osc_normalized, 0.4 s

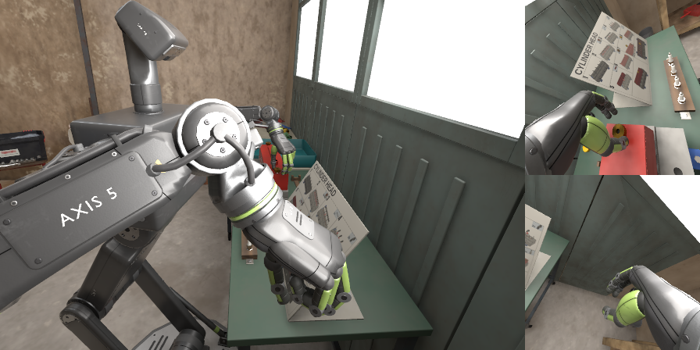R 410 -325 1137, 0 0 -100, 100 1 0, 25, tips 15 27 124, 24 67 126, 6 67 125, -10 40 66, -21 39 60. L 298 396 1008, 0 0 -100, -72 70 0, 45, tips 21 -14 125, 24 -75 125, 6 -75 125, -10 -40 66, -21 -39 60. Base. Camera 400 -566 1403, -16 90 -40, 98 19 3

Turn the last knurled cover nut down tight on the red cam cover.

[0.005, 0.010, 0.001, 0.000, 0.000, 0.000, 0.48, 0.000, 0.000, 0.000, 0.000, 0.000, 0.000, 0.000, 0.000, 0.000, 0.000, 0.000, 0.000, 0.000, 0.000, 0.000, 0.099, -0.058, -0.005, 0.000, 0.000, 0.000, 0.26, -0.032, -0.024, -0.006, 0.000, 0.000, 0.000, 0.000, 0.000, 0.000, 0.000, 0.000, 0.000, 0.000, 0.000, 0.000, 0.000, 0.002, 0.001]
